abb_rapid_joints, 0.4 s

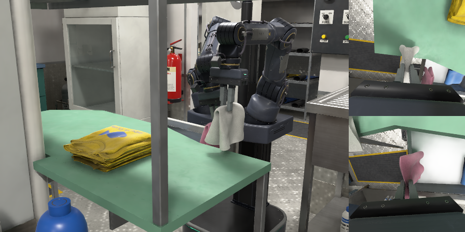R joints -66 60 -42 76 36 62 21, 439 178 899, 0 25 -97, -1 -97 -25, 10. L joints 8 39 12 51 -28 89 3, 595 316 1008, 5 0 -100, 3 -100 0, 12. Torso joints 436. Base. Camera 1520 923 1267, -72 -64 -26, -67 75 0
T_ROB_R: MoveAbsJ [-65.8,60.2,-41.9,75.6,35.9,61.8,21.0], vmax, fine, tool0;
T_ROB_R: g_MoveTo 9.7;
T_ROB_L: MoveAbsJ [8.0,38.8,12.2,50.8,-27.8,88.6,2.7], vmax, fine, tool0;
T_ROB_L: g_MoveTo 12.5;
Set_torso [436.2];
Set_base [0.0,0.0,0.0];

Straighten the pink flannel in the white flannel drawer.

T_ROB_R: MoveAbsJ [-65.0,63.6,-39.4,72.0,40.7,58.9,21.0], vmax, fine, tool0;
T_ROB_R: g_MoveTo 6.8;
T_ROB_L: MoveAbsJ [8.0,38.8,12.2,50.7,-27.8,88.8,2.7], vmax, fine, tool0;
T_ROB_L: g_MoveTo 6.3;
Set_base [0.2,-0.1,0.0];
